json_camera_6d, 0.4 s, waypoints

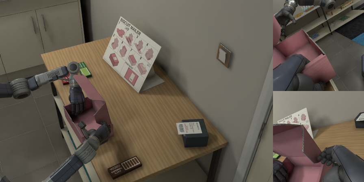R -196 171 1555, -43 -11 90, 87 -33 37, 70, tips 15 5 125, 21 91 125, 4 89 126, -12 90 121, -27 90 109. L -338 114 1794, -15 85 50, -36 -52 77, 2, tips 18 -39 123, 19 -58 125, 3 -56 124, -13 -54 120, -28 -54 109. Base. Camera 2092, 0 -76 -65
{"right": {"position": [-0.196, 0.171, 1.555], "rotation": [-0.253, -0.938, -0.237, 0.868, -0.328, 0.374], "gripper": 0.070, "thumb": [0.015, 0.005, 0.125], "index": [0.021, 0.091, 0.125], "middle": [0.004, 0.089, 0.126], "ring": [-0.012, 0.090, 0.121], "little": [-0.027, 0.090, 0.109]}, "left": {"position": [-0.338, 0.114, 1.794], "rotation": [-0.919, 0.063, -0.390, -0.364, -0.521, 0.772], "gripper": 0.002, "thumb": [0.018, -0.039, 0.123], "index": [0.019, -0.058, 0.125], "middle": [0.003, -0.056, 0.124], "ring": [-0.013, -0.054, 0.120], "little": [-0.028, -0.054, 0.109]}, "base": [0.000, 0.000, 0.000]}

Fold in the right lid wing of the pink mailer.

{"right": {"position": [-0.207, 0.141, 1.581], "rotation": [-0.254, -0.938, -0.237, 0.864, -0.330, 0.380], "gripper": 0.068, "thumb": [0.016, 0.005, 0.125], "index": [0.021, 0.085, 0.125], "middle": [0.004, 0.090, 0.126], "ring": [-0.012, 0.090, 0.121], "little": [-0.027, 0.091, 0.109]}, "left": {"position": [-0.339, 0.123, 1.802], "rotation": [-0.909, 0.045, -0.415, -0.376, -0.519, 0.767], "gripper": 0.000, "thumb": [0.020, -0.071, 0.105], "index": [0.020, -0.037, 0.116], "middle": [0.004, -0.046, 0.120], "ring": [-0.012, -0.051, 0.119], "little": [-0.027, -0.054, 0.109]}, "base": [0.000, 0.000, 0.000]}
